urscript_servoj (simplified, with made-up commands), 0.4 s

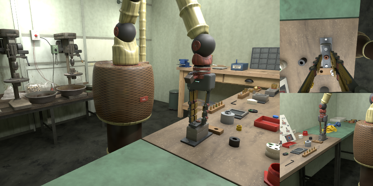R joints 6 26 39 86 0 28 -100, 592 -61 905, 1 0 -100, -100 -7 -1, 32. Torso joints 338. Base. Camera 963 -682 1174, -74 63 -23, 65 76 -1
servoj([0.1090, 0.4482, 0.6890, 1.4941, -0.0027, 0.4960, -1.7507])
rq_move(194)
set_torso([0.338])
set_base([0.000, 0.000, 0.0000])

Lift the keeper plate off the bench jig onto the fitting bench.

servoj([0.1079, 0.4602, 0.6908, 1.4858, -0.0068, 0.4914, -1.7456])
rq_move(213)
set_base([0.000, 0.000, 0.0001])
